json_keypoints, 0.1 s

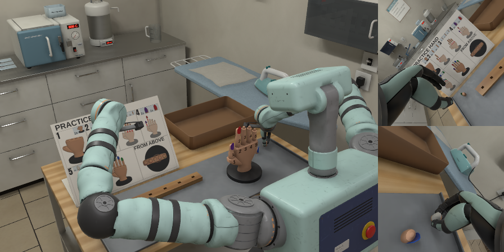R 589 -325 35, 0 -1 -100, 60 -80 0, 11, tips 12 27 104, 18 52 105, 3 50 105. L 524 361 271, 0 -1 -100, -100 8 0, 28, tips 12 -19 105, 17 -60 105, 4 -60 105. Base. Camera -397 649 881, 75 -45 -49, -53 -85 -3
{"right": {"points": [589.1, -324.7, 155.3, 579.6, -312.9, 35.2, 598.5, -338.0, 35.3], "thumb": [12.2, 27.3, 104.2], "index": [17.6, 51.9, 105.4], "middle": [3.4, 50.5, 104.6]}, "left": {"points": [524.2, 362.2, 390.9, 499.9, 363.4, 271.0, 548.0, 359.5, 270.9], "thumb": [12.4, -19.0, 104.8], "index": [17.3, -59.8, 105.3], "middle": [3.8, -60.1, 105.2]}, "base": [0.0, 0.0, 0.000]}

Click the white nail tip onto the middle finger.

{"right": {"points": [588.6, -325.8, 146.8, 581.8, -317.8, 26.8, 594.5, -333.3, 26.7], "thumb": [13.2, 35.3, 102.2], "index": [17.6, 43.9, 103.4], "middle": [3.1, 47.9, 103.3]}, "left": {"points": [524.3, 362.5, 390.8, 499.8, 363.9, 270.8, 548.3, 359.9, 270.8], "middle": [3.8, -60.2, 105.2]}}
